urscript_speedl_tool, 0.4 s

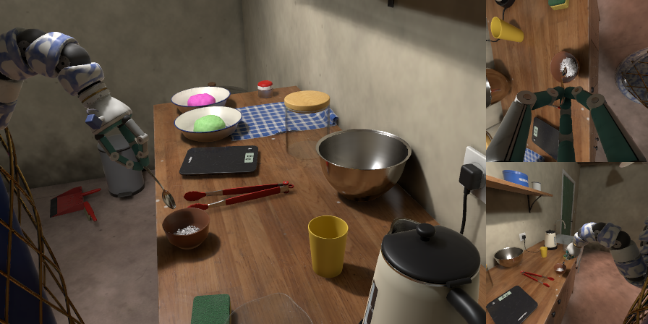R -248 406 811, 45 87 -22, -78 50 38, 0, tips 0 -13 145, 5 0 147, -5 0 147. Camera 594, -3 46 89, 100 8 0

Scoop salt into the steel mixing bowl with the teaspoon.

speedl(in_tool([-0.004, 0.023, 0.041, 0.00, -0.01, 0.03]), a=5)
rq_move(241)
set_thumb([0.000, 0.000, 0.000])
set_index([0.000, 0.000, 0.000])
set_middle([0.000, 0.000, 0.000])
